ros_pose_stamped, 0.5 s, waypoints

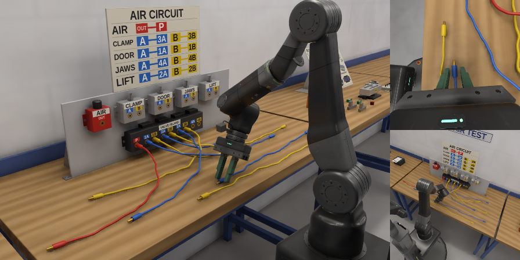R 396 116 17, -8 49 -87, 99 16 0, 26. Base. Camera -362 846 555, 73 -59 -34, -64 -77 -1
pose: {position: {x: 0.3960, y: 0.1160, z: 0.0168}, orientation: {x: -0.628, y: -0.734, z: -0.169, w: 0.196}}
gripper: {position: 0.0257}
base: {forward: 0.0000, left: 0.0000, turn_left: 0.000}

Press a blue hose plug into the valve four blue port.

pose: {position: {x: 0.3969, y: 0.1153, z: 0.0255}, orientation: {x: -0.631, y: -0.731, z: -0.169, w: 0.195}}
gripper: {position: 0.0000}
base: {forward: -0.0001, left: 0.0000, turn_left: 0.000}
